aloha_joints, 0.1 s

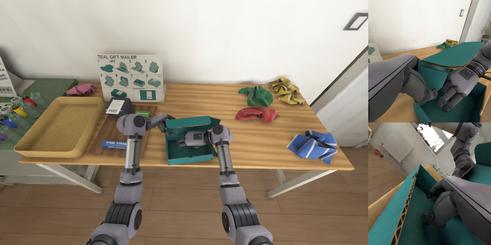R joints 37 -8 66 54 -86 -84, 606 -4 844, 17 41 -89, -2 91 42, 39, tips 16 23 120, 23 76 125, 5 77 126, -11 40 66, -27 37 60. L joints 38 -6 80 41 -82 0, 645 52 947, -15 -63 -76, -92 36 -11, 30, tips 14 -25 124, 23 -70 124, 5 -68 124, -11 -41 64, -27 -38 58. Torso joints 582. Base. Head 0 52. Camera 236 0 1529, 62 0 -79, 0 -100 0
[0.664, -0.104, 1.401, 0.707, -1.434, 0.008, 0.31, 0.014, -0.025, 0.124, 0.023, -0.070, 0.124, 0.005, -0.068, 0.124, -0.011, -0.041, 0.064, -0.027, -0.038, 0.058, 0.644, -0.145, 1.148, 0.938, -1.506, -1.464, 0.41, 0.016, 0.023, 0.120, 0.023, 0.076, 0.125, 0.005, 0.077, 0.126, -0.011, 0.040, 0.066, -0.027, 0.037, 0.060, 0.582, 0.000, 0.000, 0.000, -0.001, 0.907]

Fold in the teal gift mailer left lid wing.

[0.681, -0.115, 1.374, 0.699, -1.422, 0.000, 0.19, 0.016, -0.034, 0.122, 0.023, -0.066, 0.124, 0.005, -0.064, 0.124, -0.011, -0.041, 0.063, -0.027, -0.038, 0.056, 0.639, -0.143, 1.131, 0.949, -1.496, -1.480, 0.54, 0.015, 0.011, 0.122, 0.023, 0.077, 0.125, 0.005, 0.077, 0.126, -0.012, 0.040, 0.066, -0.027, 0.038, 0.059, 0.582, 0.000, 0.000, 0.000, -0.001, 0.907]
